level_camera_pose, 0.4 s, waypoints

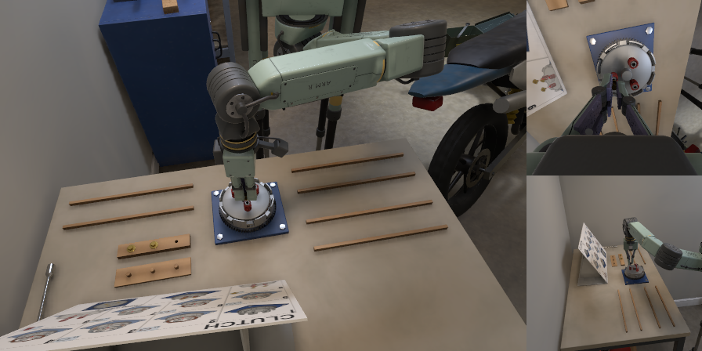R -56 540 406, 0 100 0, 1 0 100, 6. Base. Camera 661, -3 77 64, 100 4 0
R486635352500600500501500600006 B500500500

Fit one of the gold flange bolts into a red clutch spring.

R486638352500600500499500600000
